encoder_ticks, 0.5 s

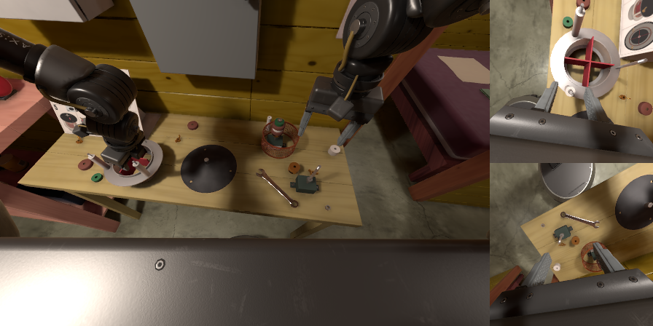R joints 132 29 -103 133 -70 33 -146, 376 -177 329, 0 0 -100, 32 95 0, 80. L joints 122 30 -140 137 -73 -7 81, 407 375 170, 11 41 -91, 97 -25 1, 50. Torso joints 698. Base. Camera 118 1 619, 53 0 -85, 0 -100 0
3554,2379,882,3560,1249,2423,391,80,3439,2391,456,3604,1215,1974,2966,50,698,0,0,2048

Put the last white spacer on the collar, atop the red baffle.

3477,2369,753,3411,1257,2322,891,32,3435,2247,517,3613,1192,1899,2840,50,698,0,0,2048
